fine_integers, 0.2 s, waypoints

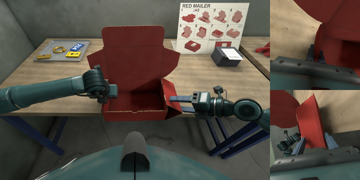R 403 -163 856, 43 77 -48, -1 -52 -85, 64. L 478 124 806, 44 0 -90, 0 -100 0, 9. Base. Head 0 48. Camera 108 0 1266, 67 0 -74, 0 -100 0
40329,-16313,85615,-20843,2755,-4661,6352,47832,12355,80591,30607,-52,7057,905,0,0,0,-6,8366

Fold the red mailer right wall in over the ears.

41849,-15675,85709,-21529,2470,-4798,6307,47706,12172,80493,30622,-443,7024,0,-4,-9,0,3,8355
